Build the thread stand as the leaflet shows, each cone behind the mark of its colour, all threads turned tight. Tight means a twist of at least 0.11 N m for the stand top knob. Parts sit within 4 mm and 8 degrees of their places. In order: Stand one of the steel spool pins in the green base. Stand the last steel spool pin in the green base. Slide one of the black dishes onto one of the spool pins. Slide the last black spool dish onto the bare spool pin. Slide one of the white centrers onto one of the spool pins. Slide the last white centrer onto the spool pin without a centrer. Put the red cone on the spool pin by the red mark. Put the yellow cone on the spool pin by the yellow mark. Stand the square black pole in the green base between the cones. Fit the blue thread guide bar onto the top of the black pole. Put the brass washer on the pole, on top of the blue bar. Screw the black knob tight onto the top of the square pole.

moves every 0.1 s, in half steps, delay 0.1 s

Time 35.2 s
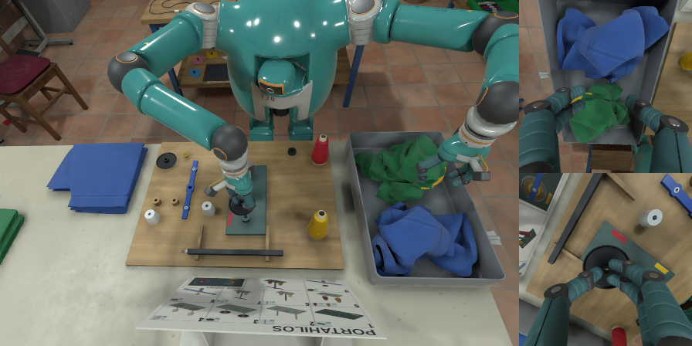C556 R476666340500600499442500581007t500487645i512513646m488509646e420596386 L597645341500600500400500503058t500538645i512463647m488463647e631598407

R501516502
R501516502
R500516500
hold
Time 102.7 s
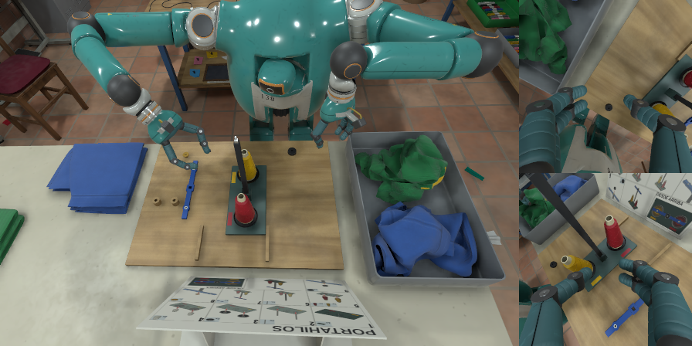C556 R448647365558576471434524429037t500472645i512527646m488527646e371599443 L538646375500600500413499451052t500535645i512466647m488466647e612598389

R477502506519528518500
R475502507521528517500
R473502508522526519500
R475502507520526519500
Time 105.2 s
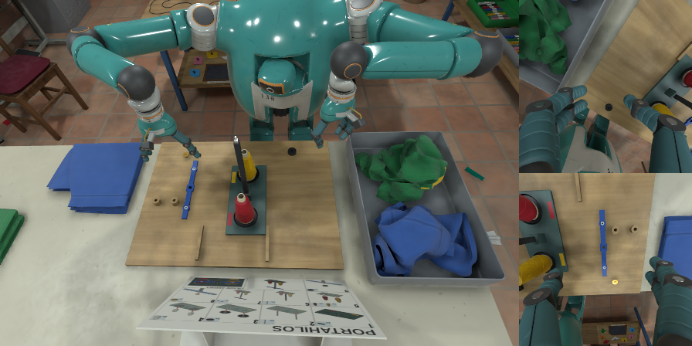C556 R427649371498600500400498503126t500427646i512572647m488569648e378600424 L538646375500600500413499451052t500535645i512466647m488466647e612597389

Rt500504500i500496500m500496500
R500508500t500512500i500488500m500488500
R500518500i500488500
R500526500t500510499i500489499m500490499
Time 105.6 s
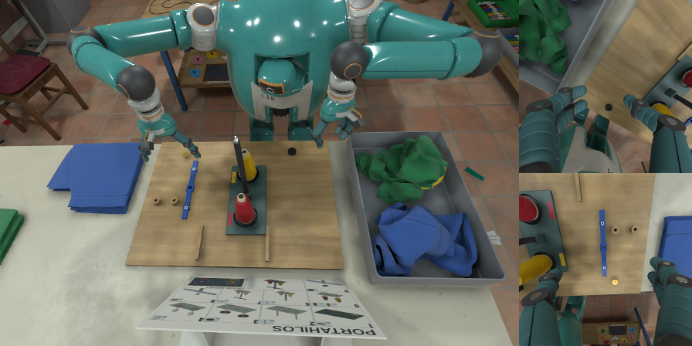C556 R427650371498600500400498503120t500430646i512568647m488567647e378600424 L538645375500600500413499451052t500535645i512466647m488466647e612597389

R500530500t500507499i500489499m500489499
R500534500t500506500i500489500m500488500
R500536500t500506500i500488500m500487500
R501538502t500506500i500487496m500487496
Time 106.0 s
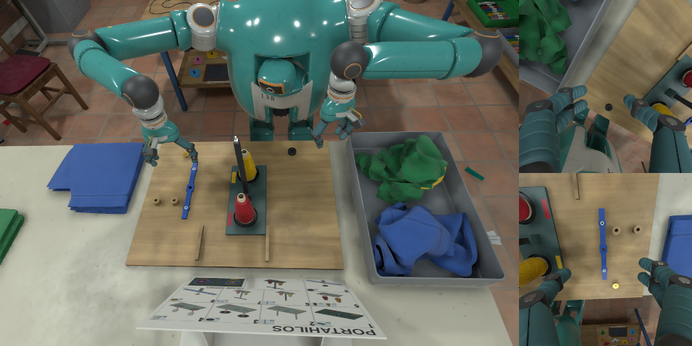C556 R427657371498600500400498503092t500442646i512552646m488551646e378603424 L538646375500600500413499451052t500535645i512466647m488466647e612597389

R502538499t500508500i500488492m500488491
R500538500t500508500i500487485m500486485
R500538500t500509498i500488488m500489488
R501538502t500509494i500490492m500491493
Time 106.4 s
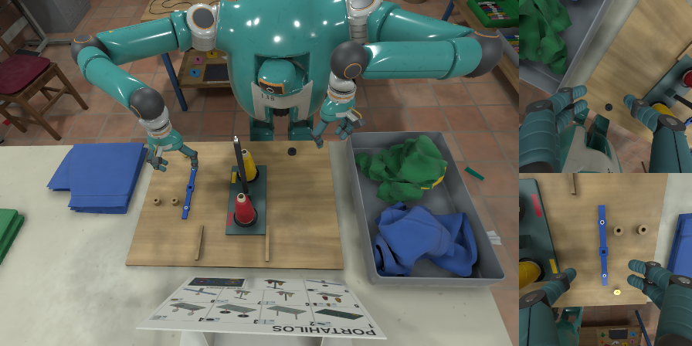C556 R427664371498600500400498503069t500450646i512537638m488536638e377606424 L538646375500600500413499451052t500535645i512466647m488466647e612598389

R500538500t500510490i500497497m500497497
R500538500t500511487i500497499m500497499
R500538500t500512489
R500536500t500508496m500499500
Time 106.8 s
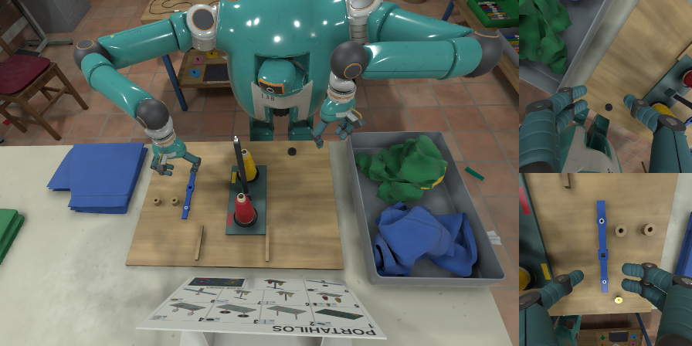C556 R427673371498600500400498503048t500463636i512528630m488528630e377609424 L538646375500600500413499451052t500535645i512466647m488466647e612597389

R500534500t500502503i500495498m500495498
R500530500t500496501i500500501m500500501
R500526500t500500498i500501501m500501501
R502522499t500502496i500502501m500502501
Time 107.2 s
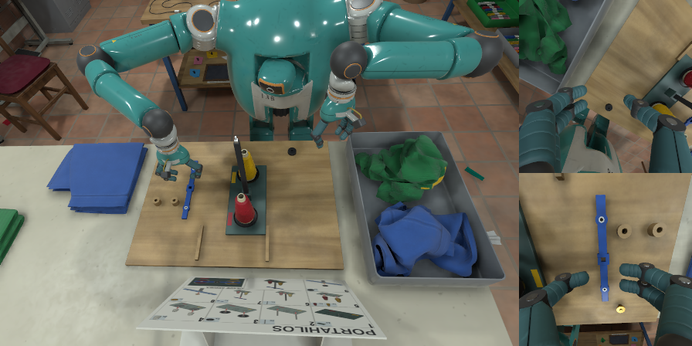C556 R427680371498600500400498503039t500469633i512525630m488525630e377613423 L538646375500600500413499451052t500535645i512466647m488466647e612597389

R502522499
R500520500t500502499
R498514501
R500508500t500501500
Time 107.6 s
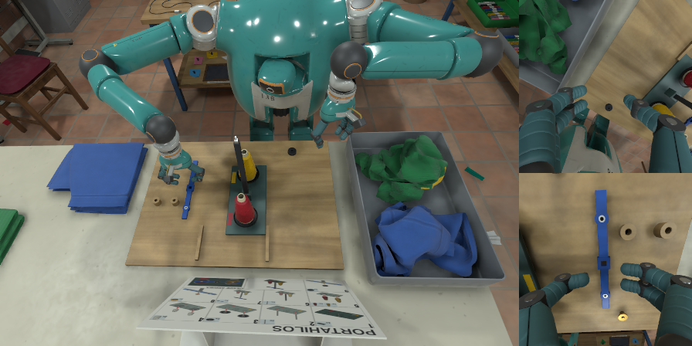C556 R427685371498600500400498503039t500471629i512527631m488527631e378615423 L538646375500600500413499451052t500535645i512466647m488466647e612597389

Re501494497
hold
R500498500
hold
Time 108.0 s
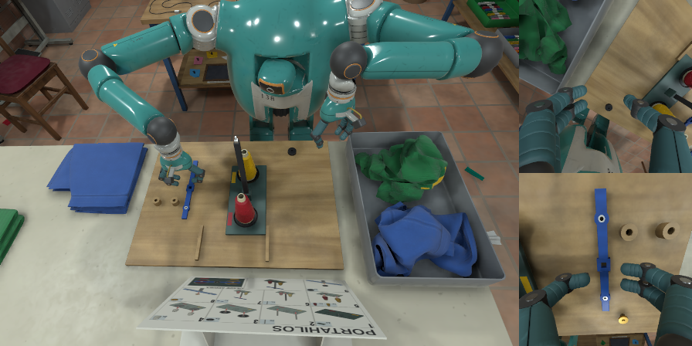C556 R427686371498600500400498503038t500472629i512527631m488527631e378615423 L538646375500600500413499451052t500535645i512466647m488466647e612598389

hold
R500520504
R501540506
R500546504
R500540500
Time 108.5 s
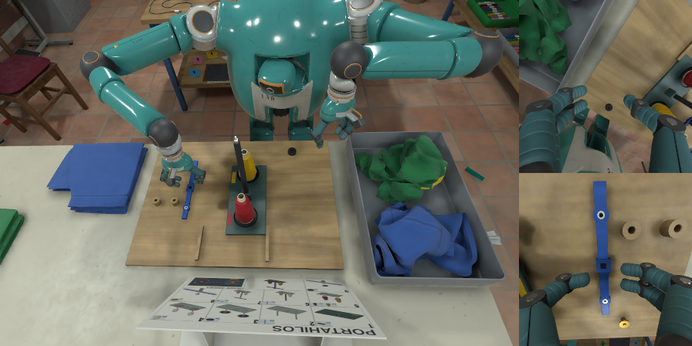C556 R427690372498600500400498504038t500472629i512527631m488527631e378617423 L538646375500600500413499451052t500535645i512466647m488466647e612598389

R500534500
R500524500
R500512500
hold
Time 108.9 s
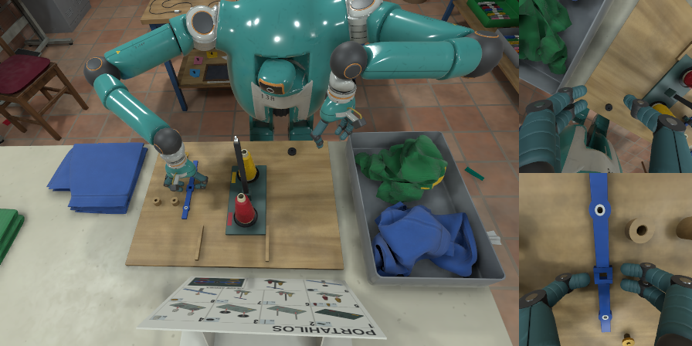C556 R427697372498600500400498504038t500472629i512527631m488527631e378620422 L538646375500600500413499451052t500535645i512466647m488466647e612598389

hold
Rt500505500i500495500m500495500
hold
Ri500495500
